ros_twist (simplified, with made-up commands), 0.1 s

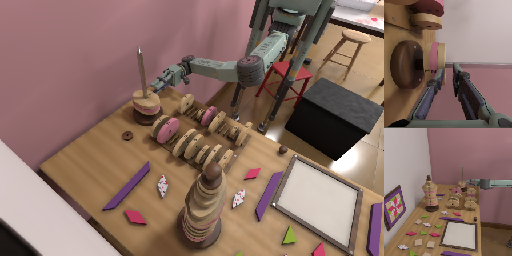R 704 -408 104, 98 -17 0, 0 0 100, 20. Base. Camera 1310 16 695, -61 -24 -76, -43 90 6

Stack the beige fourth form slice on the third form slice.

twist: {linear: {x: -0.051, y: 0.048, z: 0.027}, angular: {x: 0.34, y: 0.17, z: -0.28}}
gripper: {position: 0.020}
cmd_vel: {linear: {x: 0.000, y: 0.000}, angular: {z: 0.00}}
